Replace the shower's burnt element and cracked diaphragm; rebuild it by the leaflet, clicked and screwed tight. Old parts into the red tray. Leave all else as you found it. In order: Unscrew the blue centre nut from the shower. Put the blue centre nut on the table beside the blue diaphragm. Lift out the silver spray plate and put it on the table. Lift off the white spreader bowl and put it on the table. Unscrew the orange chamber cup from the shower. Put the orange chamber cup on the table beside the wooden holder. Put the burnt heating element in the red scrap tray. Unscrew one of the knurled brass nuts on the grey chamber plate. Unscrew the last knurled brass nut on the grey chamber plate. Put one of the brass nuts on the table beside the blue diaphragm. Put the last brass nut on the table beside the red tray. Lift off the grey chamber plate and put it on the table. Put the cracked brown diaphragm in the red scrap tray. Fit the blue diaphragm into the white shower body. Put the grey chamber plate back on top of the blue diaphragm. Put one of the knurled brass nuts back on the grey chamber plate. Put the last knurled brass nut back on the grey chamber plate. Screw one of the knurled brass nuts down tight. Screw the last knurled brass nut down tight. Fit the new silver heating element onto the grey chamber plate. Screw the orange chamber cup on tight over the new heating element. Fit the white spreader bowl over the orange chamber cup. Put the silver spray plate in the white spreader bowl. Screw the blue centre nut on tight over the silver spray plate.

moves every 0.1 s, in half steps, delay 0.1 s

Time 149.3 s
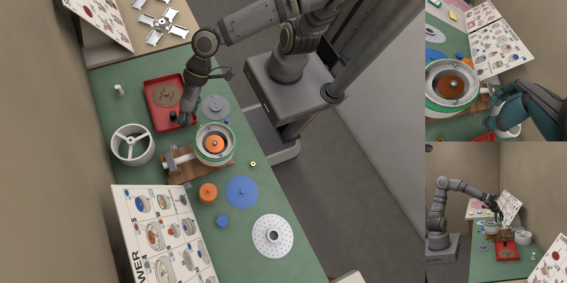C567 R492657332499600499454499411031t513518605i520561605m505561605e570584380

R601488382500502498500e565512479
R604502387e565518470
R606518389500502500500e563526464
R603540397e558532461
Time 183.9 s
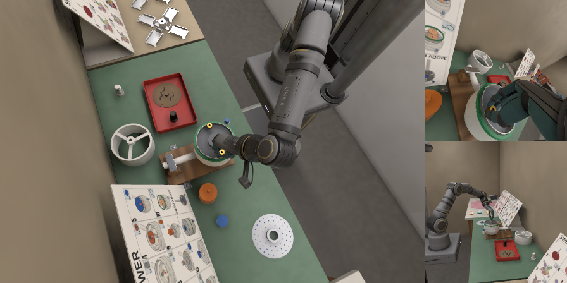C567 R513663310496600503422495562006t513529604i520545605m505550606e559593366

hold
hold
R498496502t500515495i498495498m500489495
hold
hold
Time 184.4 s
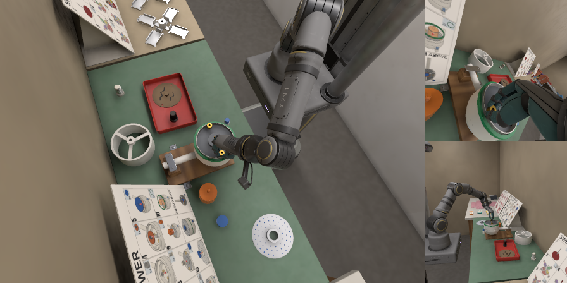C567 R513664310496600503422495562006t513529604i520545605m506549606e559593366

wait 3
R500500502t500508497i500497499m499495497
Rt501500500i500499500m500499500
Rt500499500i500501500m500501500
Rt500498500i499502500m500502500
R498498502t500498500i499502500m500502500
R498496502t500497500i500503500m500502500
R500480502t500493500i500511499m500508499
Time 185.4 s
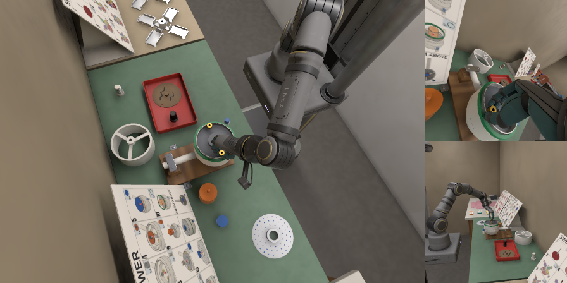C567 R513664310496600503422495562012t513526604i520548605m506552606e559593366

R500466502t500495500i500512499m500506499
R500468502t500497500i500508500
Ri500502501
hold
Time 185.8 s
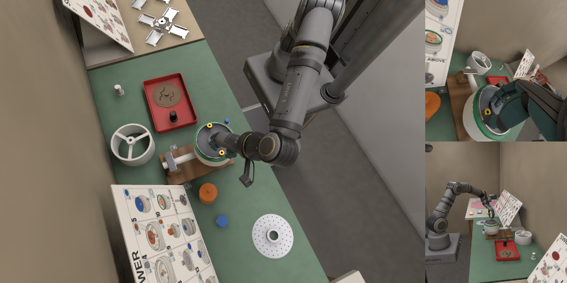C567 R513660310496600503422495562026t512520604i520559605m506558605e560592367

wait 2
Rt500497501i500505501m499496498
Rt500488502i498515502m498486489
Rt500477501i496524500m499479473
Rt500474498i494524497m500484468
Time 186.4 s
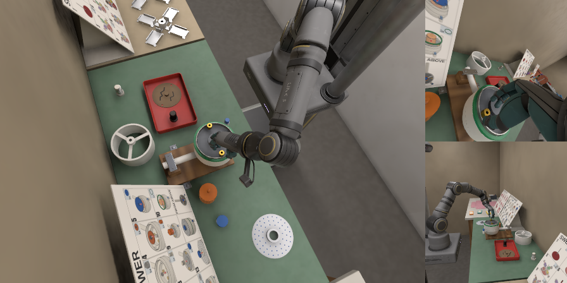C567 R513660310496600503422495562030t512516606i519564607m505553601e560592367

Rt501481497i495516496m501493474
Rm501499484
Rt500496499
Rm500500496
